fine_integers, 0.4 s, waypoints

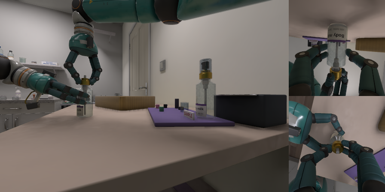R 616 -24 975, 1 0 -100, 46 -89 1, 21, tips 0 -19 145, 12 19 146, -12 19 147. L 617 -22 914, -8 -92 -37, 100 -8 0, 42, tips 0 29 145, 12 -30 146, -12 -29 146. Base. Head -25 0. Camera 170 -38 922, 90 -43 0, -43 -90 0
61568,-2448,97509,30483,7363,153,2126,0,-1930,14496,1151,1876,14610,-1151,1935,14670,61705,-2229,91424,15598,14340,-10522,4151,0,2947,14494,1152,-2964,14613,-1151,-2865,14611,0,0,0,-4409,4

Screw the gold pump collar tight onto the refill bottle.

61636,-2446,97492,30754,-6503,88,647,0,-130,13795,1152,535,14133,-1151,336,14070,61712,-2231,91421,15592,14345,-10515,2700,0,419,13576,1152,-824,14020,-1151,-743,13983,1,1,-1,-4387,0
